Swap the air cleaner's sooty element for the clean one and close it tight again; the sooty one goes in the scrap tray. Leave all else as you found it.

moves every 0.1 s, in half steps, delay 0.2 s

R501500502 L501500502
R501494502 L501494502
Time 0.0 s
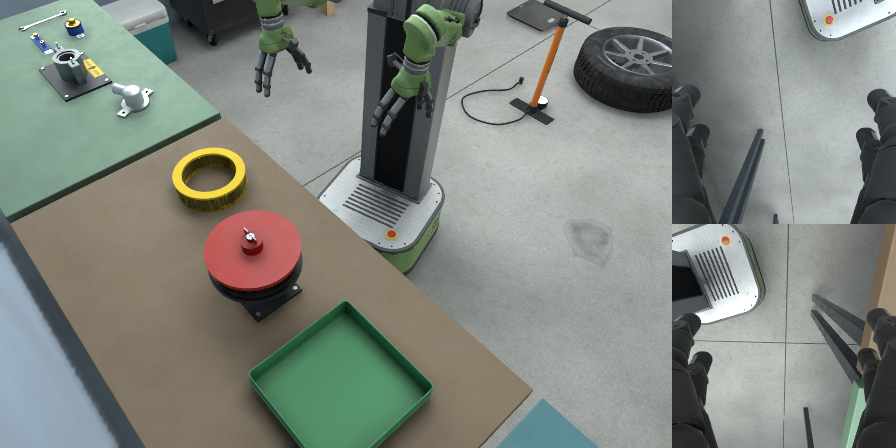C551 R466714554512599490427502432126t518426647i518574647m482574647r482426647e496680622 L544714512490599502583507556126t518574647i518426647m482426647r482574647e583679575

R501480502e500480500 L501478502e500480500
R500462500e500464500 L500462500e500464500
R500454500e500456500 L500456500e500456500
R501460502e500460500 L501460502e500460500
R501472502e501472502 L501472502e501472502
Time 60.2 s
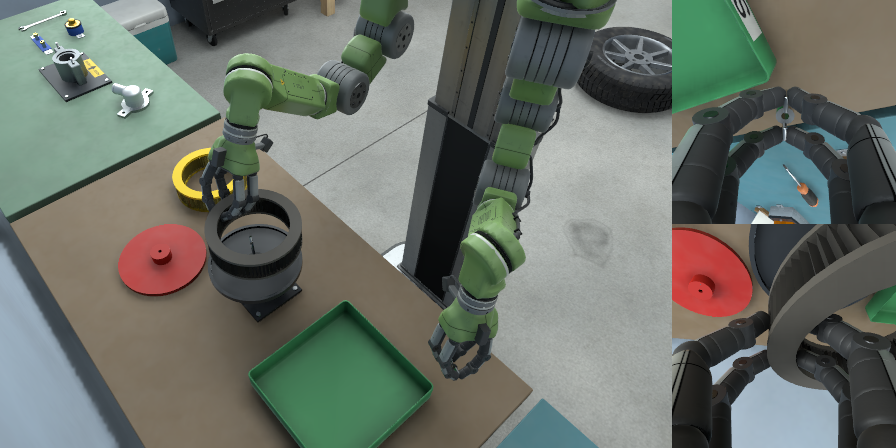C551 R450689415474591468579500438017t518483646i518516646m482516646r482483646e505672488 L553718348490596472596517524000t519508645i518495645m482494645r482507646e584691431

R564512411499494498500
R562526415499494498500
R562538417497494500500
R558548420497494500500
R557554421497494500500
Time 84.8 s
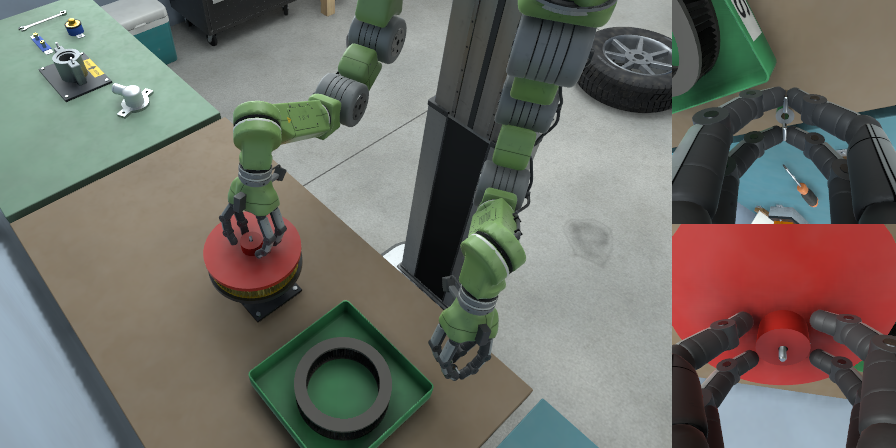C551 R460706409487597479586500449047t518467646i518530646m482531646r482468646e505677482 L553718348490596473596517524000t518508645i518494646m482494645r482507646e584691431

R497448507501502502500t500513498i500480497m500483496r500517496 L442476539506516498500
R493446517498506501500t500518495i500471492m500475492r500525492 L422470550506522498500
R479452537498512501500t500498500i500504501m500506501r500494501 L413466557506526498500
R463458563498518501500t500491502m500514504 L409466559507528495500
R451466583497524502500 L408466560507528495500
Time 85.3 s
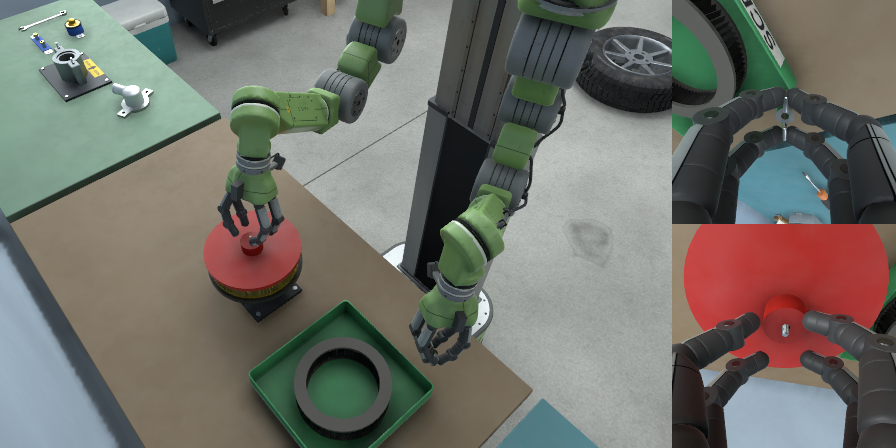C551 R460698410486597479585501447024t518478644i518518643m482517643r482483643e504673482 L543714355488597477598515514000t518508645i518494646m482494645r482507646e583689430

R445474592497526502500 L408466560508528497500
R443484596497524502500 L409466559508528497500
R443492596497524502500 L411468558507528495500
R444500594500524503500 L410468556507528495500t501476485i499530480m499535475r499469481
R446510590500524503500 L408470557507526495500
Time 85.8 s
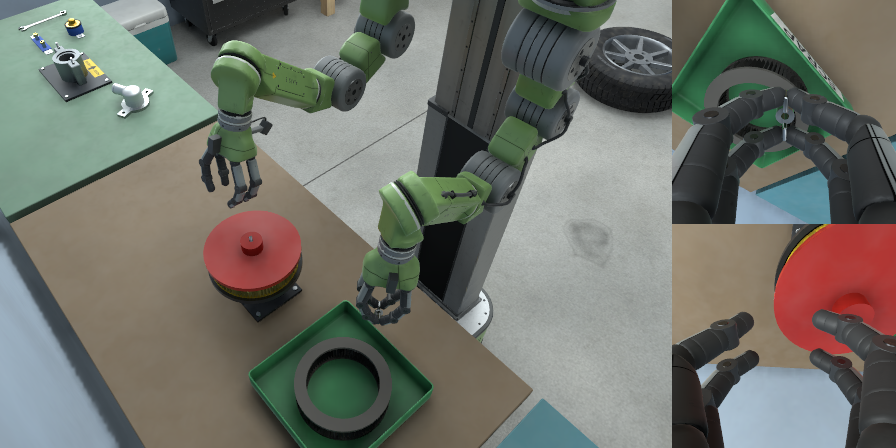C551 R447690430480596479573500432046t518469646i518531647m482530647r482469646e503672491 L519705371488598486599510490000t518508645i518494646m482494645r482507646e574682426

R457520574500522503500 L409470559507526495500
R471528550500516503500 L409472559507528495500
R485524528500510503500 L411472558505528497500
L408474557505528497500
L408478557504526495500
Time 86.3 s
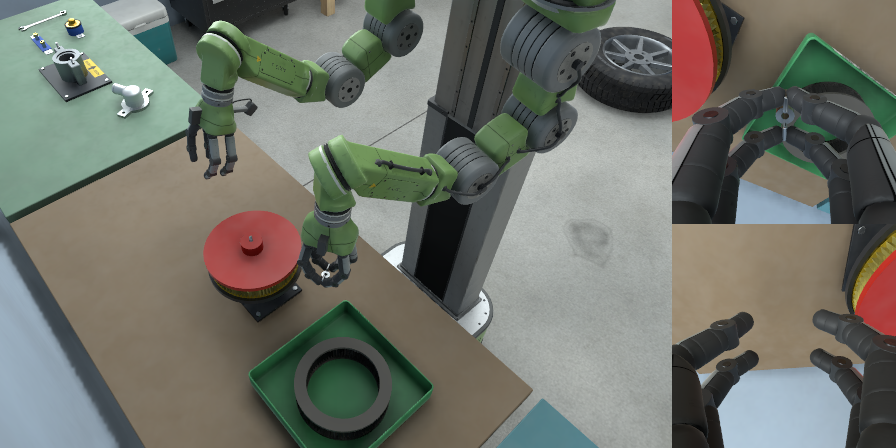C551 R435693450475595481558499419046t518469646i518531647m482531647r482469646e503676499 L494698386492599494594506466000t519508645i518494645m482494645r482507646e560671423

L407480558504526495500
L410486556504526495500
L418494553502524496500
L434506542502520496500
L458518527502516499500
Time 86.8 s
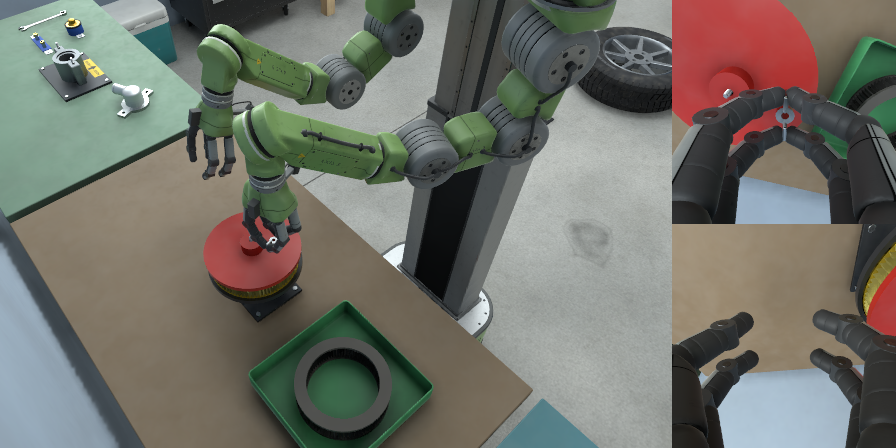C551 R434695452474595482557500418046t518469646i518531647m482531647r482469646e504677500 L470693402497600499583502445000t519508645i518494645m482494645r482507646e540660423

L479518512501510502500
R504498499 L495510503501504502500
hold
hold
hold
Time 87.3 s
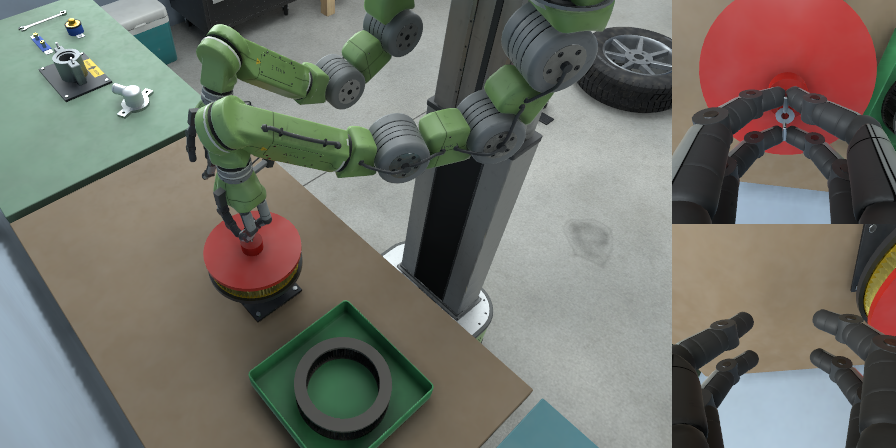C551 R434695452474595482557500418046t518469646i518531647m482531647r482469646e504677500 L459696409500600500576500435000t519508645i518494645m482494645r482507646e530659425

hold
hold
R503498498 L503498498
L505498497
hold
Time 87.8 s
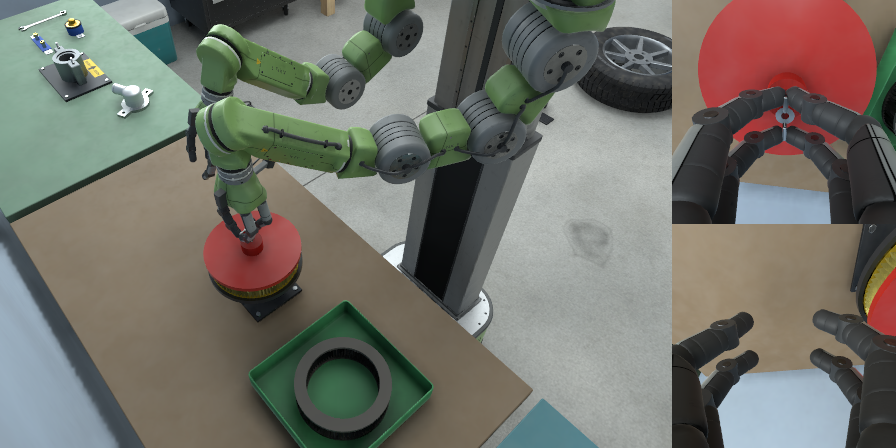C551 R434695452474595482557500418046t518469646i518531647m482531647r482469646e504677500 L459696408500600500576500435000t519508645i518494645m482494645r482507646e530660425

hold
hold
L505504504
L506510505
L505512504
L503512500e502504499
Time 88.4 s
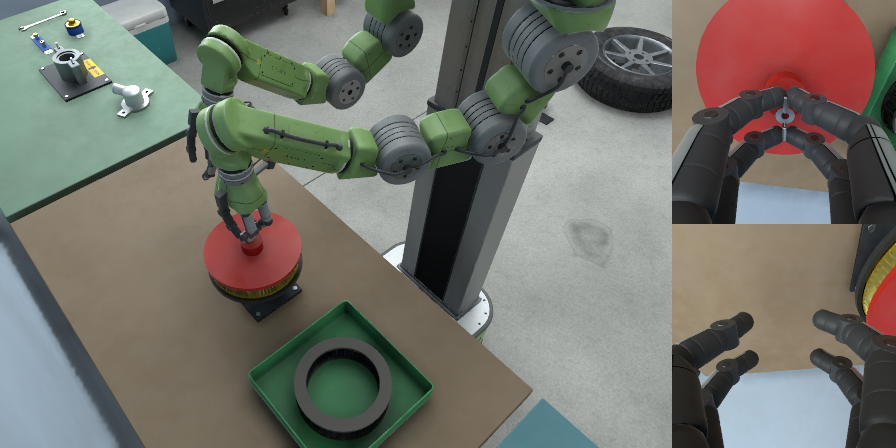C551 R434695451474595482557500418046t518469646i518531647m482531647r482469646e504677500 L459696408499600500576501435000t519508645i518494645m482494645r482507646e530660425

L503512500e503500500
L504512499e504500502
L504506499498500501500
hold
hold
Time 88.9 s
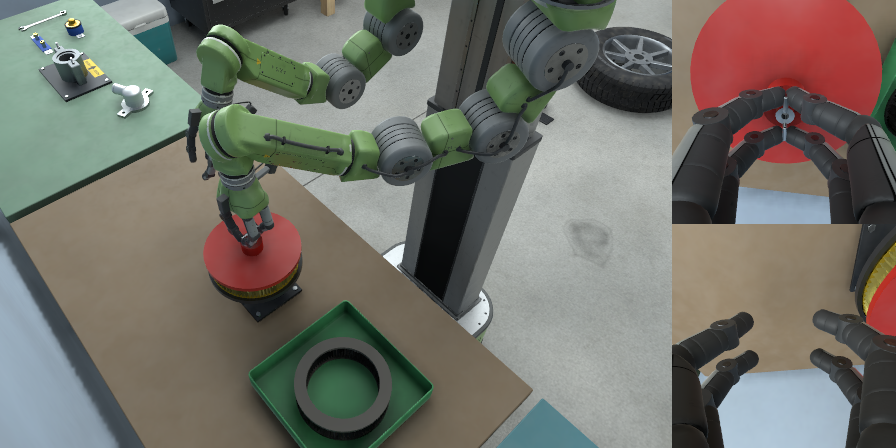C551 R434695451474595482557500418046t518469646i518531647m482531647r482469646e504677500 L459700408500600500576500435000t519508645i518494645m482494645r482507646e531661425

hold
L504502502500516500500
L504502502500534500500
L503502500500554500500t499477486r500468480
L503502500500570500500
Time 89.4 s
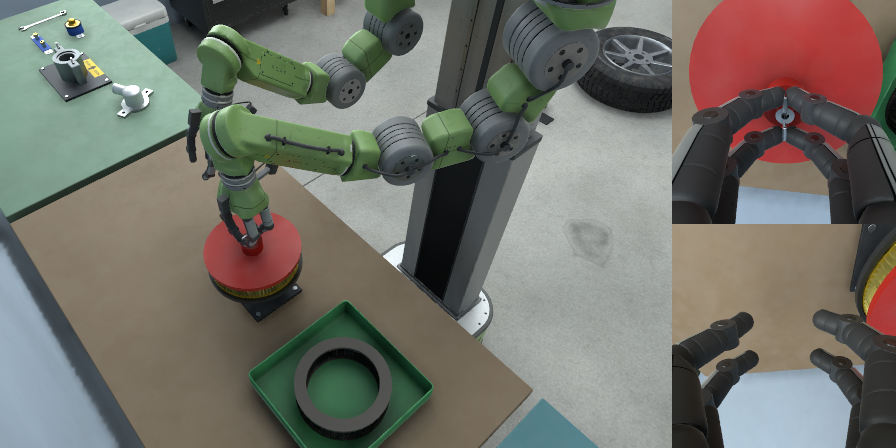C551 R434695451474595482557500418046t518469646i518531647m482531647r482469646e504677500 L459700408499600499573500432000t519507645i518494645m482494645r482508646e532661425

L503500500499590498500
L503502500499606498500
L503502500500612500500
L504500499498612501500
L503500500498612501500
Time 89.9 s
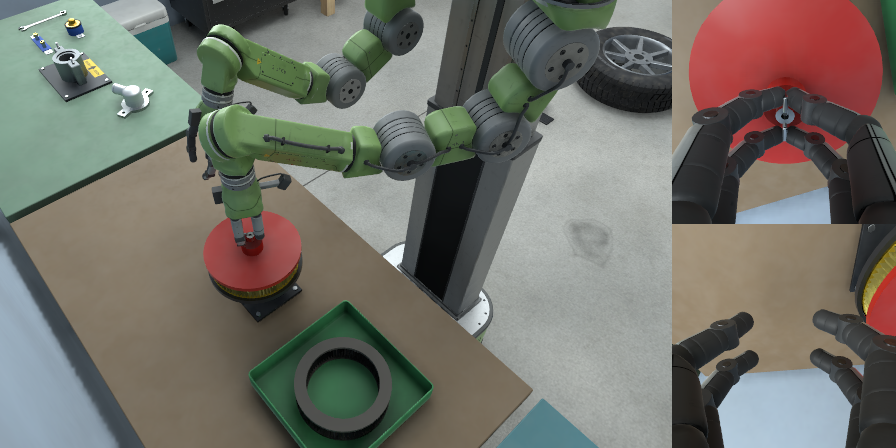C551 R434695451474595482557500418046t518469646i518531647m482531647r482469646e504677500 L460700409500600500513500401000t518508645i518494645m482494645r482508646e532658425

L502500499500614500500
L502500499500614500500
L502500499498612501500
L502500499498612501500
L502500499498612501500
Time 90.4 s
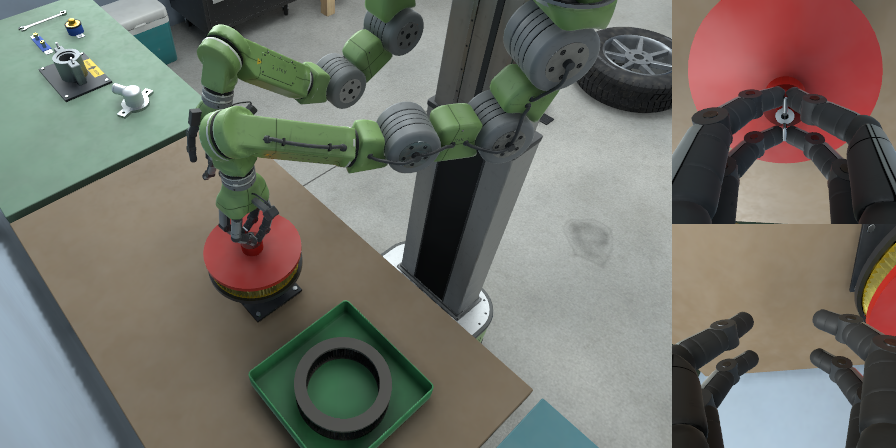C551 R434695451474595482557500418046t518469646i518531647m482531647r482469646e504677500 L460700409500600500423500437000t518507645i518494645m482494645r482507646e534653426

L500500500500612500500
L500500500500612500500
L500500500498614501500e500496500
R501500502 L500500500498606501500
L501500502498568501500
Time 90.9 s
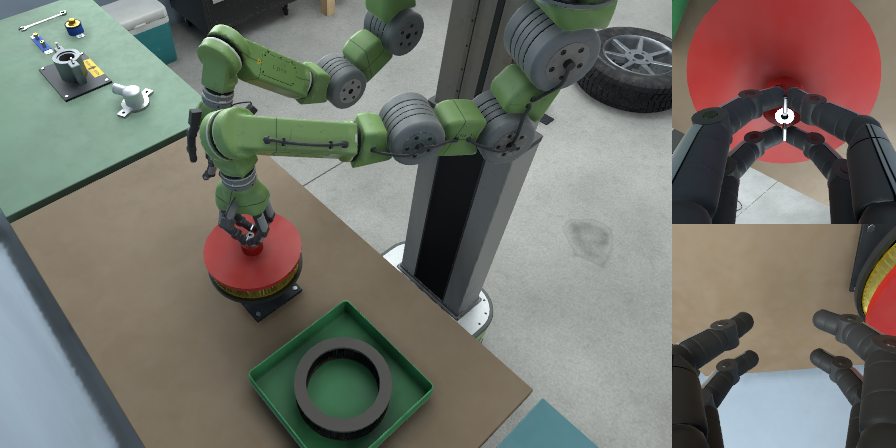C551 R434695451474595482557500418046t518469646i518531647m482531647r482469646e504677500 L460700408500600500405500532000t518507645i518494646m482494645r482507646e534648426

L501500502500526500500
hold
Li500532479
Lt500482491i500525486m500527483r500475486
Lt500494497i500509496m500510495r500491496
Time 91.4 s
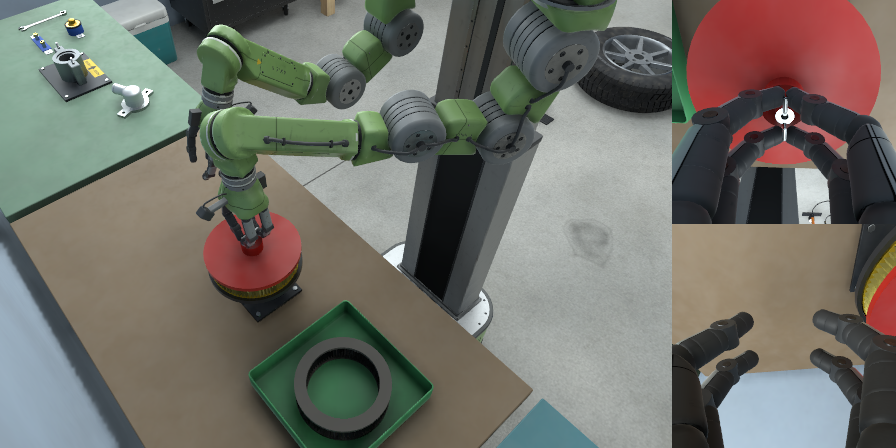C551 R434695451474595482557500418046t518469646i518531647m482531647r482469646e504677500 L460700408500600500433500574000t518507645i518494646m482494645r482507646e535648426

Lt500501500i500499500m500499500r500501500
Lt500501500i500499500
Lt500501500i500499500m500499500r500501500
hold
L501496502
L503478500i500501499m500502499
L503460500500492500500i500502499e493486497
L503466500500456500500
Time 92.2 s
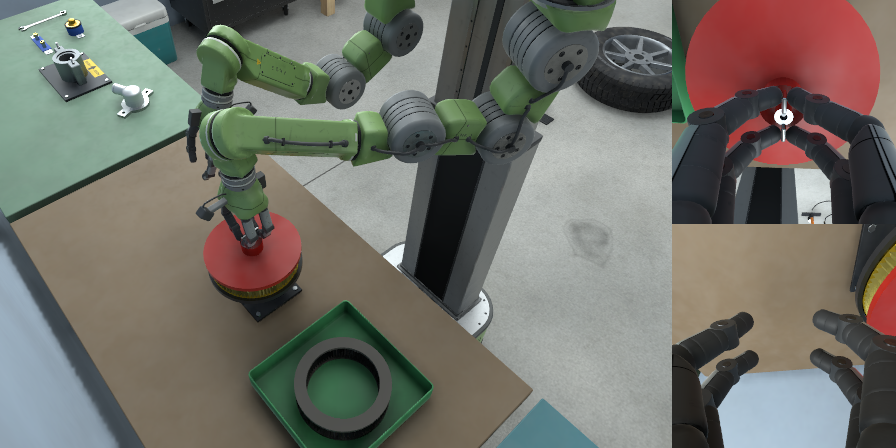C551 R434695451474595482557500418046t518469646i518531647m482531647r482469646e504677500 L460700408500600500433500574003t518510645i518491646m482491646r482510646e535648426

L503484500500418500500i500499500m500499500r500501500
L503496500502396499500t500501500i500497500m500497500r500502500
L503500500500392500500t500502501i500496501m500496501
L504500499500392500500
L504500499500392500500
